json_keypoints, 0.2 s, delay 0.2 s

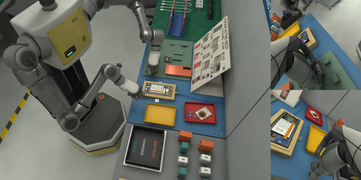R 441 42 875, 11 2 -99, 98 15 11, 9, tips 17 33 122, 18 69 123, 7 47 80, -11 43 71. L 399 292 819, 0 1 -100, -34 94 1, 19, tips 16 -26 122, 18 -75 123, 7 -47 74, -11 -45 66. Base. Camera 821 -462 1860, -34 45 -82, 84 53 -6
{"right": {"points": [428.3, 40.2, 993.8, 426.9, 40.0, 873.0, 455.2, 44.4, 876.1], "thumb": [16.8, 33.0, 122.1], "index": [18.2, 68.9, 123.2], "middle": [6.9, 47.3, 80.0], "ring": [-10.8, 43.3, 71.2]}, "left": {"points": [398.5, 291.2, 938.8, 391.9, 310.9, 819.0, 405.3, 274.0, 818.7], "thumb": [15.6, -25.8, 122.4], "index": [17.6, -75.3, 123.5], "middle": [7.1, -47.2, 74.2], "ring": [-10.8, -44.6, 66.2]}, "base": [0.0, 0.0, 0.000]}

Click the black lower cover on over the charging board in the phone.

{"right": {"points": [428.5, 40.1, 993.8, 426.9, 39.9, 872.9, 455.5, 44.3, 876.0], "thumb": [16.5, 32.9, 122.1], "index": [18.1, 69.0, 123.2], "middle": [6.8, 47.7, 79.9], "ring": [-10.8, 43.5, 71.0]}, "left": {"points": [398.4, 291.6, 949.4, 394.4, 304.3, 829.5, 402.7, 281.4, 829.3], "thumb": [16.6, -34.8, 120.3], "index": [18.6, -66.3, 121.0], "middle": [7.1, -47.7, 71.8], "ring": [-10.8, -45.2, 63.7]}, "base": [0.2, 0.1, 0.000]}
